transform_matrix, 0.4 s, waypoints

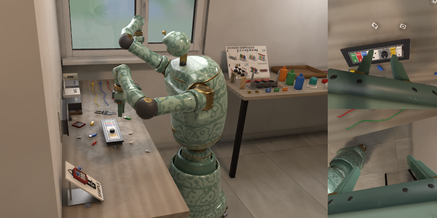R 254 -570 296, 0 0 -100, 0 -100 0, 110. L 474 57 141, 2 0 -100, 38 92 0, 41. Base. Camera 714 1463 789, -29 -87 -40, -95 29 5
right matrix: 1.000 0.000 -0.001 0.254 0.000 -1.000 0.000 -0.570 -0.001 0.000 -1.000 0.296; gripper: 0.110
left matrix: -0.925 0.380 0.021 0.474 0.380 0.925 -0.004 0.057 -0.020 0.004 -1.000 0.141; gripper: 0.041
base: 0.000 0.000 0.000

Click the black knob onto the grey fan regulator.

left matrix: -0.925 0.380 0.012 0.452 0.380 0.925 -0.002 0.058 -0.012 0.002 -1.000 0.155
